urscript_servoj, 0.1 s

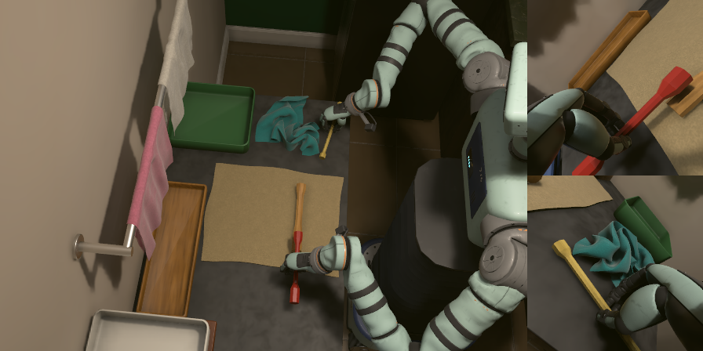R joints 45 78 -71 132 43 -74 107, 397 -266 12, 0 0 -100, 100 -4 0, 4, tips 16 29 104, 18 47 105, 4 45 104. L joints 31 40 -28 120 59 -110 84, 472 192 62, 0 0 -100, -100 -1 0, 7, tips 13 -30 104, 18 -49 105, 4 -50 105. Torso joints 282. Base. Camera 531 671 1471, 3 -46 -89, -100 -9 2
servoj([0.7899, 1.3609, -1.2382, 2.2976, 0.7573, -1.2863, 1.8729]) # right
rq_move(241) # right
set_thumb([0.016, 0.029, 0.104]) # right
set_index([0.018, 0.047, 0.105]) # right
set_middle([0.004, 0.045, 0.104]) # right
servoj([0.5413, 0.7005, -0.4943, 2.0945, 1.0373, -1.9223, 1.4645]) # left
rq_move(232) # left
set_thumb([0.013, -0.030, 0.104]) # left
set_index([0.018, -0.049, 0.105]) # left
set_middle([0.004, -0.050, 0.105]) # left
set_torso([0.282])
set_base([0.000, 0.000, 0.0000])

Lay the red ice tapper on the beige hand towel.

servoj([0.7894, 1.3616, -1.2381, 2.2978, 0.7566, -1.2848, 1.8727]) # right
rq_move(255) # right
set_thumb([0.016, 0.038, 0.101]) # right
set_index([0.018, 0.041, 0.103]) # right
set_middle([0.003, 0.042, 0.103]) # right
servoj([0.6028, 0.6220, -0.5434, 2.0434, 1.0109, -1.9642, 1.5062]) # left
rq_move(255) # left
set_thumb([0.014, -0.037, 0.102]) # left
set_index([0.017, -0.045, 0.104]) # left
set_middle([0.004, -0.047, 0.104]) # left
set_base([0.000, 0.000, -0.0001])
